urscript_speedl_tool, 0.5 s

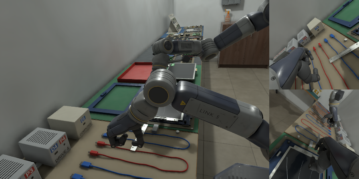R 66 376 637, 1 100 1, -43 1 -90, 15, tips 18 26 107, 17 68 107, 6 44 74, -10 40 66, -21 39 59. L -61 375 411, 0 100 1, 94 0 -34, 19, tips 17 -23 106, 17 -71 108, 7 -43 74, -10 -41 66, -21 -39 60. Base. Camera 444, -4 42 90, 100 10 0

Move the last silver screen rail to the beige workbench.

speedl(in_tool([0.005, 0.028, 0.078, 0.00, 0.00, -0.18]), a=5) # right
rq_move(215) # right
set_thumb([0.000, 0.000, 0.000]) # right
set_index([0.000, 0.000, 0.000]) # right
set_middle([0.000, 0.000, 0.000]) # right
set_ring([0.000, 0.000, 0.000]) # right
set_little([0.000, 0.000, 0.000]) # right
speedl(in_tool([-0.072, 0.003, 0.000, 0.00, 0.00, 0.00]), a=5) # left
rq_move(205) # left
set_thumb([0.000, 0.000, 0.000]) # left
set_index([0.000, 0.000, 0.000]) # left
set_middle([0.000, 0.000, 0.000]) # left
set_ring([0.000, 0.000, 0.000]) # left
set_little([0.000, 0.000, 0.000]) # left
set_base([0.000, 0.000, 0.000])
